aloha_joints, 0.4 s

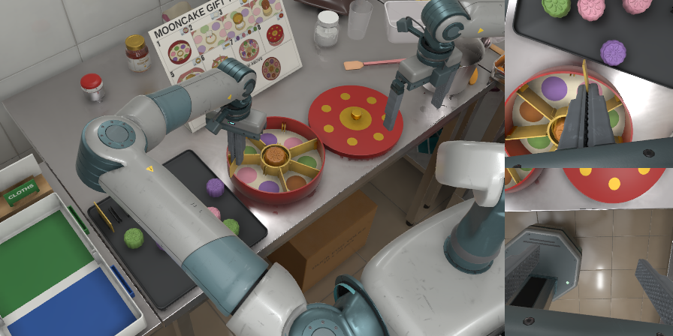R joints 109 59 -88 130 -71 97 -107, 440 -283 248, 0 0 -100, 0 -100 0, 128. L joints 107 23 -112 99 -77 74 18, 606 85 128, 0 1 -100, 79 61 1, 1. Torso joints 708. Camera -117 444 1159, 53 -29 -80, -49 -87 0
[1.861, 0.404, -1.949, 1.722, -1.344, 1.286, 0.319, 0.01, 1.896, 1.027, -1.533, 2.268, -1.238, 1.702, -1.875, 1.00, 0.708]

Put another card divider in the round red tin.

[1.811, 0.315, -1.947, 1.710, -1.383, 1.251, 0.150, 0.00, 1.896, 1.026, -1.533, 2.268, -1.238, 1.701, -1.874, 1.00, 0.708]
